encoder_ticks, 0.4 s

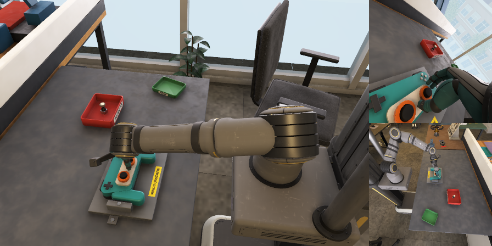R joints 102 -49 108 105 12 53 78, 474 61 942, 0 1 -100, 33 -94 -1, 38, tips 13 14 104, 20 64 105, 5 65 105. Torso joints 546. Base. Camera 263 524 1560, 8 -71 -70, -99 -13 1
3211,1495,3271,3244,2183,2649,2941,38,13,14,104,20,64,105,5,65,105,546,0,0,2048

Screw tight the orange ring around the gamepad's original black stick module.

3224,1833,3332,3485,2003,2202,2447,38,13,14,104,20,65,105,5,65,105,546,0,0,2048
